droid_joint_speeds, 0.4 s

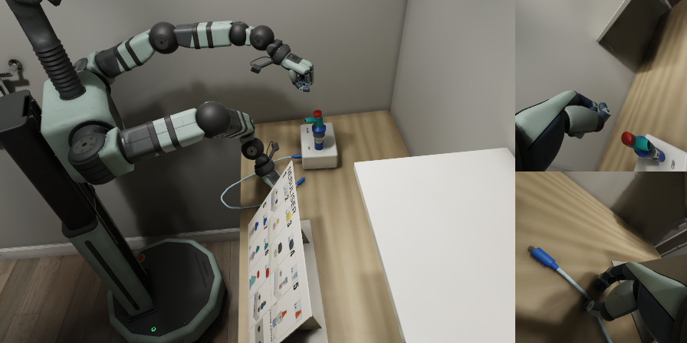R joints 99 10 40 83 71 9 57, 533 -239 812, 6 2 -100, 32 -95 0, 28, tips 13 19 105, 20 60 105, 5 59 105, -8 34 55. L joints 116 -16 17 35 -19 -31 -15, 680 -127 1109, 17 -21 -96, -62 74 -27, 0, tips 29 -55 86, 17 -35 53, 5 -33 54, -8 -32 50. Torso joints 744. Base. Camera 264 -1007 1755, 18 69 -70, 93 -36 -12

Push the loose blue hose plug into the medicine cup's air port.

[0.01, 0.00, 0.00, 0.00, 0.01, -0.01, -0.01, 0.64, 0.000, 0.000, 0.000, 0.001, -0.004, 0.001, 0.000, 0.000, 0.000, 0.000, 0.000, 0.000, 0.00, 0.00, 0.00, 0.00, 0.00, 0.00, 0.00, 1.00, 0.000, 0.000, 0.000, 0.000, 0.000, 0.000, 0.000, 0.000, 0.000, 0.000, 0.000, 0.000, 0.000, 0.000, 0.000, 0.000]
